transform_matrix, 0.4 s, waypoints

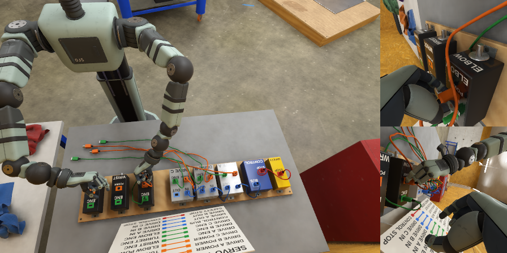R 649 50 1024, 62 46 -63, -45 87 19, 20, tips 12 16 104, 12 62 105, 5 36 62, -8 34 55. L 603 189 908, 70 9 -71, 0 99 12, 5, tips 11 -30 102, 13 -58 105, 5 -36 57, -8 -35 51. Base. Camera 828 318 1778, -48 9 -87, 12 99 4
right matrix: -0.636 -0.454 0.624 0.649 -0.166 0.870 0.463 0.050 -0.753 0.191 -0.629 1.024; gripper: 0.020; thumb: 0.012 0.016 0.104; index: 0.012 0.062 0.105; middle: 0.005 0.036 0.062; ring: -0.008 0.034 0.055
left matrix: -0.714 -0.001 0.700 0.603 0.083 0.993 0.086 0.189 -0.695 0.119 -0.709 0.908; gripper: 0.005; thumb: 0.011 -0.030 0.102; index: 0.013 -0.058 0.105; middle: 0.005 -0.036 0.057; ring: -0.008 -0.035 0.051
base: 0.000 0.000 0.000

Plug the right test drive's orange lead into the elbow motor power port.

right matrix: -0.636 -0.454 0.624 0.649 -0.166 0.870 0.464 0.051 -0.754 0.191 -0.629 1.025; index: 0.012 0.062 0.106; middle: 0.005 0.037 0.062
left matrix: -0.717 -0.004 0.697 0.603 0.089 0.991 0.098 0.185 -0.691 0.132 -0.711 0.914; gripper: 0.022; thumb: 0.013 -0.015 0.105; index: 0.013 -0.063 0.105; middle: 0.005 -0.036 0.063; ring: -0.008 -0.034 0.056
base: 0.000 0.000 0.001
